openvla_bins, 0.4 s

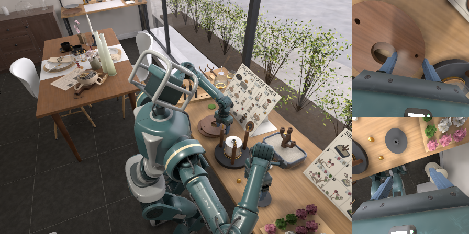R 312 277 926, 7 75 66, 27 62 -74, 97. L 289 75 1432, 7 75 66, 58 50 -64, 65. Base. Camera 1053, -7 -75 -66

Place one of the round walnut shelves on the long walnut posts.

128 128 128 128 128 128 224 129 112 110 129 134 135 128 128 128 128
